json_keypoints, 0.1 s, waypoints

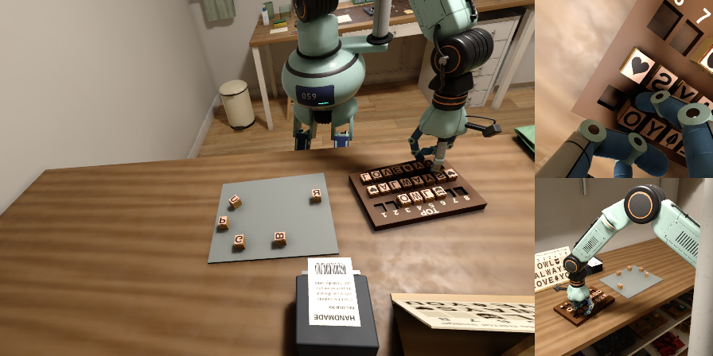R 436 369 860, 7 2 -100, 50 -87 2, 37, tips 0 28 102, 20 10 147, -25 13 146. Camera 1024 230 1356, -64 -35 -68, -32 93 -17
{"arm": {"points": [427.1, 366.8, 979.9, 421.4, 394.0, 859.8, 449.6, 344.7, 860.7], "thumb": [0.0, 28.4, 102.5], "index": [19.8, 10.4, 147.1], "middle": [-25.1, 13.4, 145.7]}}

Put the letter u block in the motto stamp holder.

{"arm": {"points": [427.7, 367.0, 980.3, 420.8, 394.6, 860.2, 449.8, 344.5, 861.0], "thumb": [0.0, 28.3, 101.8], "index": [21.4, 11.9, 146.8], "middle": [-24.9, 13.4, 145.7]}}
